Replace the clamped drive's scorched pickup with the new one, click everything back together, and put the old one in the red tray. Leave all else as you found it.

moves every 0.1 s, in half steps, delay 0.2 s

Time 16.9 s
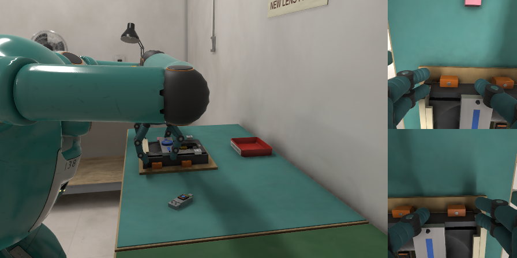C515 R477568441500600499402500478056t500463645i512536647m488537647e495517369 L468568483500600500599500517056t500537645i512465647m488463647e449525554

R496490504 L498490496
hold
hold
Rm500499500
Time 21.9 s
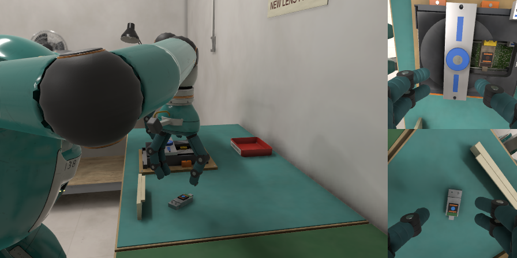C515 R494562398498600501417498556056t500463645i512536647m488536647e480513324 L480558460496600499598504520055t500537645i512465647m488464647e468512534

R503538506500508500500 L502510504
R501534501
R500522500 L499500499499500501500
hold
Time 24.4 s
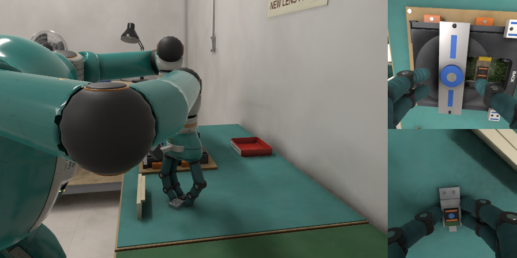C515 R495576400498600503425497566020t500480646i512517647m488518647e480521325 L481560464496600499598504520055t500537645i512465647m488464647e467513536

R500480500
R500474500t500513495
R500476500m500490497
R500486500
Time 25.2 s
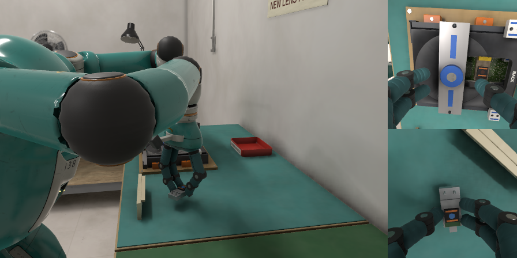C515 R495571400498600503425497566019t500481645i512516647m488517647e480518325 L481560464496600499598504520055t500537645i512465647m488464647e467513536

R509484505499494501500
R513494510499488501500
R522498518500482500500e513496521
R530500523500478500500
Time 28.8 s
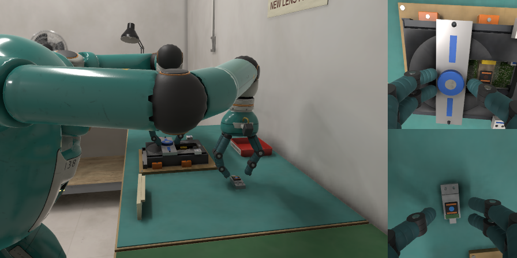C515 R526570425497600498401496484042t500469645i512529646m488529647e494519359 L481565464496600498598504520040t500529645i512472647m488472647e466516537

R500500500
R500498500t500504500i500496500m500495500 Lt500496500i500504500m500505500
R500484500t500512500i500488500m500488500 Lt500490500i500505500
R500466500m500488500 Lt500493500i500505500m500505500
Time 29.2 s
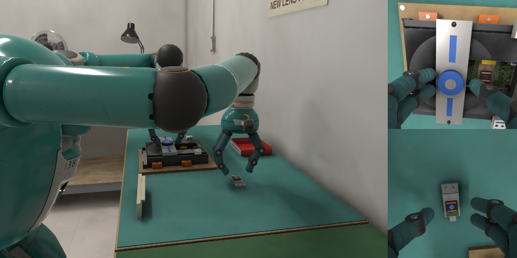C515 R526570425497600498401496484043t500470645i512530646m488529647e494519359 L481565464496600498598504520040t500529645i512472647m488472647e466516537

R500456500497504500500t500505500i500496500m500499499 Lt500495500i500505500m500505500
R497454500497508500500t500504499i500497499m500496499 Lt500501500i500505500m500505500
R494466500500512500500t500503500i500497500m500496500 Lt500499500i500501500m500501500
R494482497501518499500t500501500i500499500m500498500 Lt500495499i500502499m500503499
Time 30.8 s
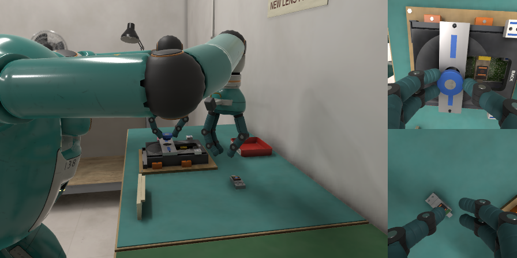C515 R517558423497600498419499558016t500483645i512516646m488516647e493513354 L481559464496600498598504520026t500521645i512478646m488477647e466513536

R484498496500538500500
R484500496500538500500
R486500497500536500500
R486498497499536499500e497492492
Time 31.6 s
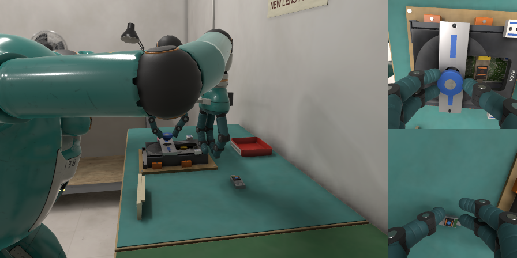C515 R511557421498600499462501593016t500483645i512516646m488516647e492512350 L481559464496600498598504520026t500521645i512478646m488477647e466513536

R486500497499536499500
R484500496500536500500
R484498496501536499500
R484498496501536499500
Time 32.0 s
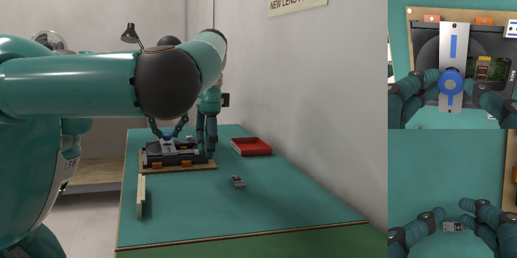C515 R507557420498600499490501600016t500483645i512516646m488516647e492512349 L481559464496600498598504520026t500521645i512478646m488477647e466513536

R486498495500538500500
R484500496500538500500
R486500497499536499500e497490492
R486498497499536499500
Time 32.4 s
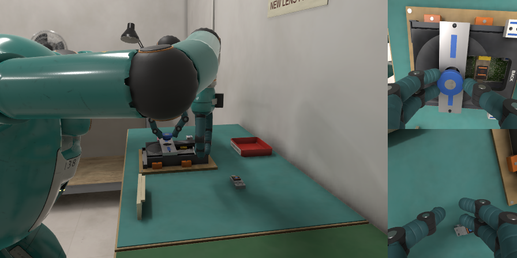C515 R504557419499600499519501598016t500483645i512516646m488516647e491511347 L481559464496600498598504520026t500521645i512478646m488477647e466513536

R486498497500536500500
R484500496500536500500
R486500495500536500500
R486498495500536500500
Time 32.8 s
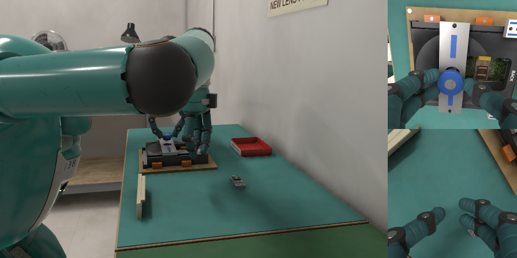C515 R501557419499600499545501589016t500483645i512516646m488516647e490510345 L481559464496600498598504520026t500521645i512478646m488477647e466513536

R484498496501538499500
R486498497501538499500
R486500497500536500500
R484500496500536500500
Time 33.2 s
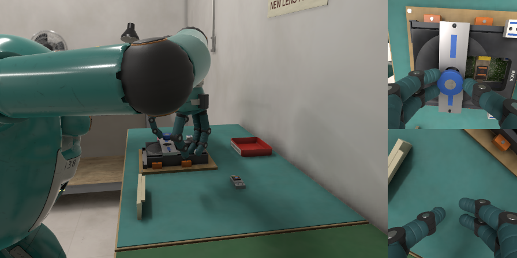C515 R498557418499600500569500573016t500483645i512516646m488516647e490509343 L481559464496600498598504520026t500521645i512478646m488477647e466513536

R484500496500536500500
R484498496500536500500
R484498496500536500500
R487498496499536499500e497488494
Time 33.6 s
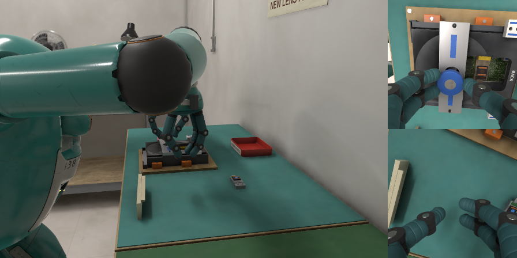C515 R494556417499600500586501551016t500483645i512516646m488516647e489508342 L481559464496600498598504520026t500521645i512478646m488477647e466513536

R487500496499536499500e497488494
R487500496500532500500e497494494
R490498499500524500500e498498496
R493498499500516500500e498498496
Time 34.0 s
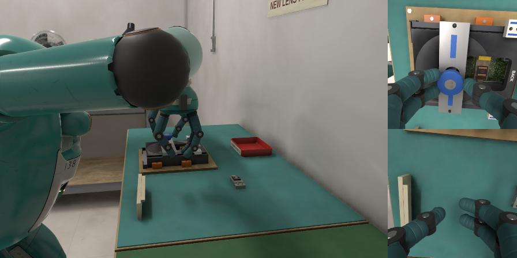C515 R491556416500600500596500527016t500483645i512516646m488516647e489506341 L481559464496600498598504520026t500521645i512478646m488477647e466513536

R497500500500508500500
hold
R500500500
hold
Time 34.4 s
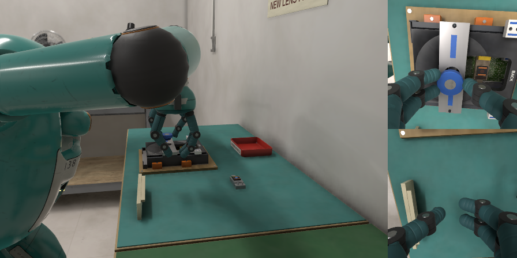C515 R490556416500600500598500519016t500483645i512516646m488516647e488506341 L481559464496600498598504520026t500521645i512478646m488477647e466513536

L500500503
L503500517
L506500537
L510500562
L515500583497502500500
L516500596
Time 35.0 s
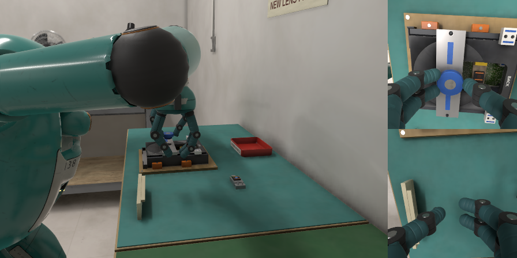C515 R490556415500600500598500519016t500483645i512516646m488516647e488506341 L482559469496600498598504520026t500521645i512478646m488477647e461513543

R499500504 L518500603499500499500
R498500517 L516498599e429482554
R496502533501500499500 L515500592e436484544
R496502557 L513506576500500500500e447488532
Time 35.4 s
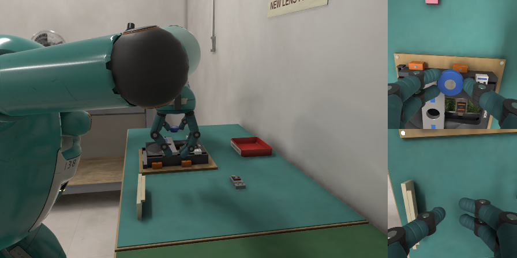C515 R490556416500600500598500519016t500483645i512516646m488516647e489506343 L485559491497600497598504519026t500521645i512478646m488477647e445511556

R493502579500500497500 L510514559
R491502594501500496500 L507530539500500500500
R488504599501500496500 L503550523
R489502601501500496500 L503556511
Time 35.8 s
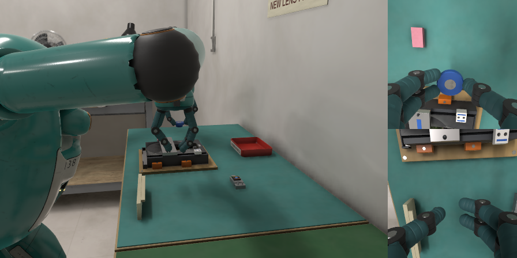C515 R489557431501600500598499519016t500483645i512516646m488516647e494506358 L488562506497600496598504519026t500521645i512478646m488477647e436510561

R489502601501500496500 L500556503
R491502594e498494589 L499542499
R490502582503500497500e493492577 L499526499
R491502561 L500514500
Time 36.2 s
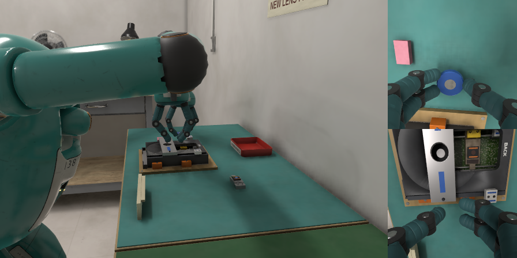C515 R486557453504600500598496519016t500483645i512516646m488516647e494506381 L488573508497600496598504519026t500521645i512478646m488477647e436514562

R495506540
R499516521501500499500
R500522508
R499516501
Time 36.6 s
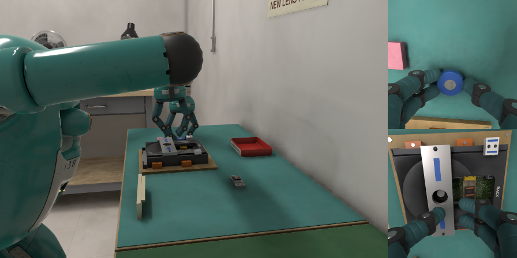C515 R484558465505600501598495519016t500483645i512516646m488516647e493506390 L488576508497600497598503519026t500521645i512478646m488477646e436515562

hold
hold
hold
R500514500499500499500 Lt500496498i500503499m500503499
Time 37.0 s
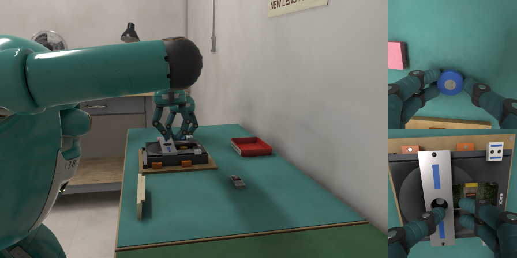C515 R484561465506600501598494519016t500483645i512516646m488516647e493507390 L488576508497600496598503519026t500521645i512478646m488477646e436515562

R499526501 Lt500501500i500501500m500501500
R497528500 Lt500502500i500499500m500499500
R499524499 L500498500t500503500i500497500m500497500
R500514500 L500486500t500503500i500496500m500496500
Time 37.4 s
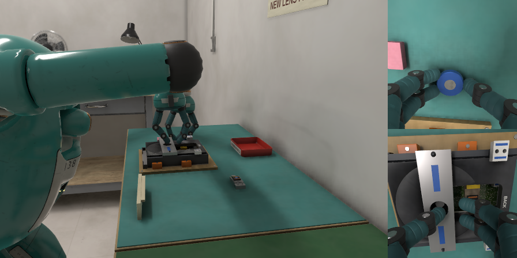C515 R484565465506600501598494519016t500483645i512516646m488516647e493510391 L488576508497600496598504519029t500523645i512477646m488477647e436515562

L501472499t500508500i500492500m500492500
L500466500t500513500i500489500m500489500
L500468500
L500480500t500506500m500495500
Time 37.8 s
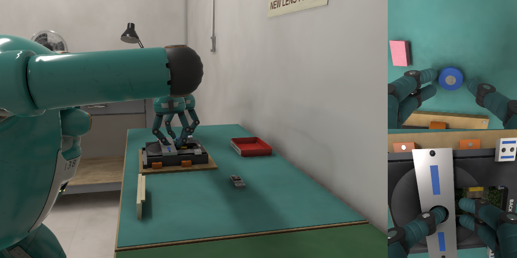C515 R484567465506600501598494519015t500483645i512516646m488516647e493511391 L488571508497600496598504519045t500531645i512469646m488469647e436513562

hold
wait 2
Rt500504500i500495500m500494499
Rm500494500
Rt500504500i500495500m500495500
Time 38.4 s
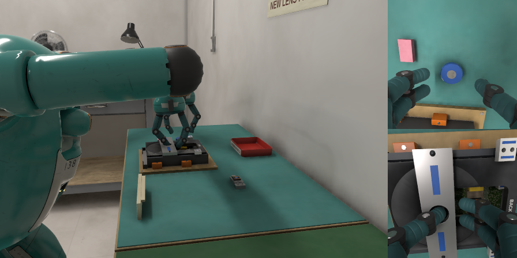C515 R484567465506600501598494519015t500483645i512516646m488516647e493511391 L488568508497600497598504519055t500537645i512464646m488464647e436512562

Rt500504500i500495500m500495500
Rt500504500i500495500m500494500
Rt500501500i500499500m500499500
Rt500514493i500489495m500488494
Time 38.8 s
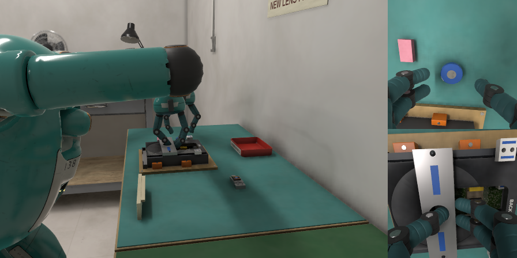C515 R484567465506600501598494519005t500488645i512510647m488510647e493511391 L488568508497600497598504519055t500537645i512464646m488464647e436512562

Rt500528483i500478488m500477487
Rt500536474i500470482m500470481
hold
Rm500470482
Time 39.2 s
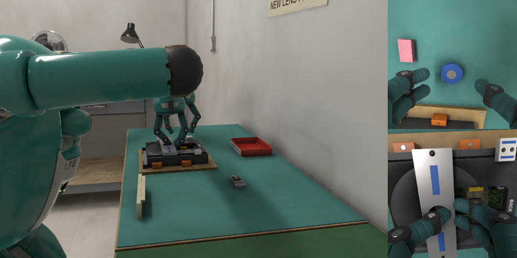C515 R484567465506600501598494519001t500491644i512509646m488508646e493511391 L488568508497600496598504519055t500537645i512464646m488464647e436512562

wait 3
R500496500
R500492500
R500486500
R500482500
R500482500
R500486500
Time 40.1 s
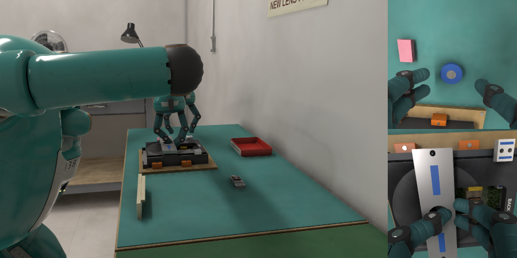C515 R484565465506600501598494519001t500491644i512509646m488508646e493509391 L488568508497600496598504519055t500537645i512464646m488464647e436512562

R500486500
R500486500
R500488500
hold
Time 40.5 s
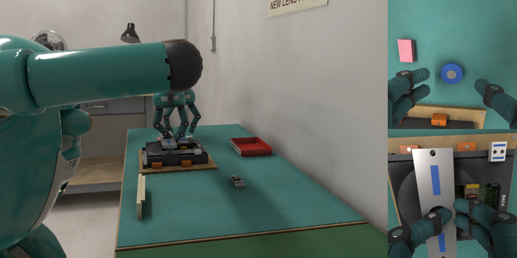C515 R484562466506600501598494519001t500491644i512509646m488508646e493508391 L488568508497600496598504519055t500537645i512464646m488464647e436512562

hold
hold
R501490496
R501482490
R504486479
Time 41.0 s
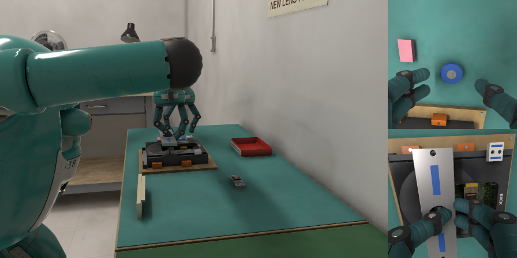C515 R484561465506600501598494519001t500491644i512509646m488508646e493507390 L488568508497600496598504519055t500537645i512464646m488464647e436512562

R509496462
R516500437e509496436
R519500416e507494415 L500496500
R521500403499500499500 L500482500
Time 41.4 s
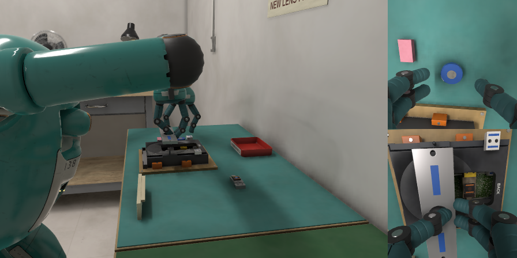C515 R485558459506600501598494519001t500491644i512509646m488508646e494506382 L488569508497600496598504519055t500537645i512464646m488464647e436512562

R523500398 L500468497
R525500396 L497460489
R525500396501500499500t500533477i500470482 L492460476
R525500396 L485474461
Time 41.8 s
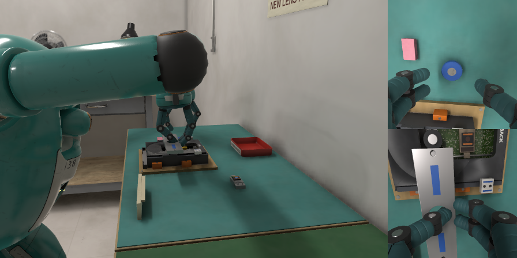C515 R491558437507600501598493519001t500491644i512509646m488508646e494506359 L488564508497600496598503519055t500537645i512464646m488464647e436510562

R523500398499500499500 L478490445501500499500
R522500405 L472498426e540498475
R519500416 L465500409501500499500
R515510429 L462500400503500497500
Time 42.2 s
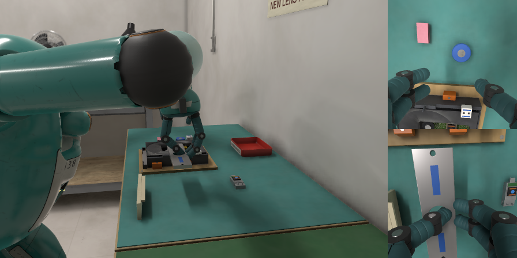C515 R496559415509600502598491519001t500491644i512509646m488508646e486507336 L484559498498600497598502519055t500537645i512464646m488464647e442510558

R513522443499500499500 L461502399
R509538464e480506469 L463500403503500500500
R504552482 L466500412
R501560493 L473502433501500499500
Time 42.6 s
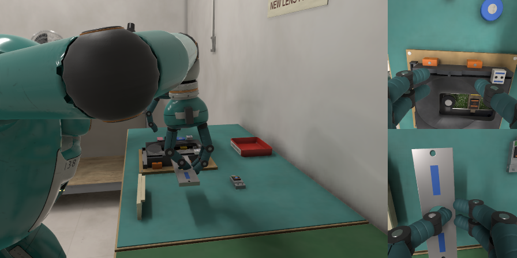C515 R500562400510600501598490519001t500491644i512509646m488508646e480508325 L476559476499600499598501519055t500537645i512464646m488464647e458511545

R500558500 L483504454
R499544501 L491514475
R500528500 L496520490
R500512500 L499514499
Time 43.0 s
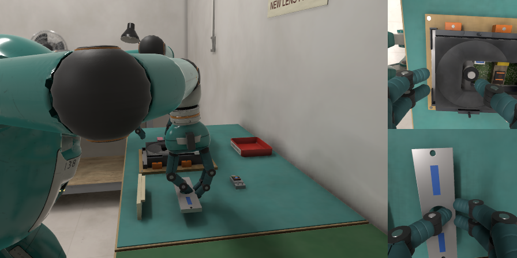C515 R501575399510600501598490519001t500491644i512509646m488508646e480513324 L471560462500600500598500519055t500537645i512464646m488464647e467512536

L500506500
hold
Rm500469481
Rt500526484i500476487m500476487 L500502500
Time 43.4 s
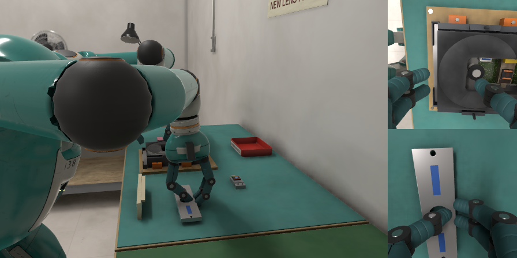C515 R501577398510600501598490519000t500491644i512509646m488508646e480514324 L471563462500600500598500519055t500537645i512464646m488464647e467514535

Rt500509496i500491497m500491497 L500514500
Rt500499500i500501500m500501500 L500528500499500499500
Rt500498500i500502500m500502500 L500532500
Rt500497500i500502499m500502499 L500528500
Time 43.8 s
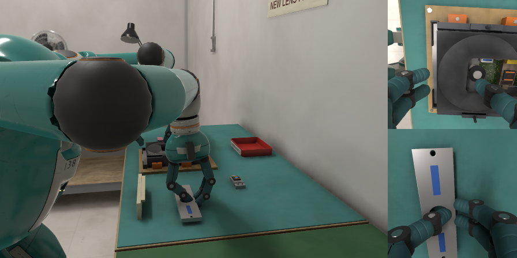C515 R501577399510600501598490519003t500490644i512510647m488510647e480514324 L471566461500600500598500519055t500537645i512464646m488464647e467516536

Rt500496500i500502499m500502499 L500518500
hold
R500492500t500496501
R500480500
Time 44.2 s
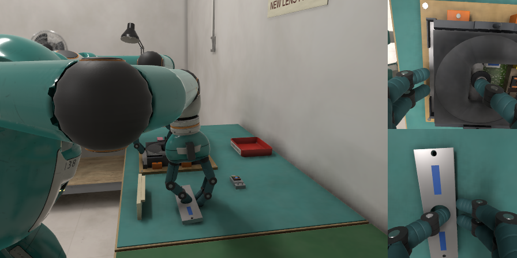C515 R501577399510600501598490519007t500488643i512513646m488513646e480514324 L471570461501600499598499519055t500536645i512464646m488464647e466518536

R500470500t500499501i500502500m500502500 L500500500499500501500t500501500
R500468500t500499501
R501468501t500499501
R503470500i500501501
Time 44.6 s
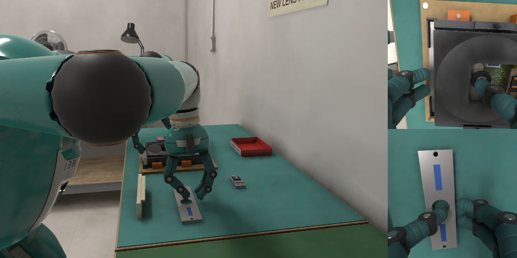C515 R500571399510600501598490519012t500485645i512514646m488514646e479512324 L470570461500600499598500519055t500537645i512464646m488464647e466518536

R501482499
R500494500t500499500 Lt500501501
hold
hold
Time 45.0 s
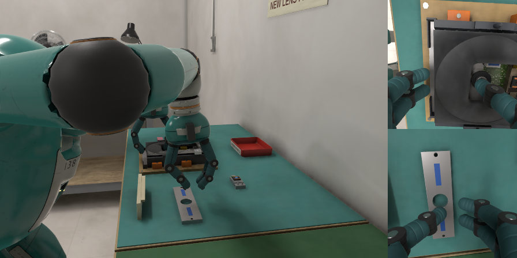C515 R501567399510600501598490519014t500484645i512516647m488515646e479510324 L470570461500600499598500519056t500537646i512464646m488464647e466518536

R500484500t500495500i500505499m500506500 Lt500492500i500508500m500508500
R499466501 Lt500488500i500512501m500512500
R493460510501500501500i500504500 Lt500494500i500503501m500503500
R485462519500500503500 Lt500494498i500503499m500503499
R474474533499500504500 Lt500489496i500508497m500508497
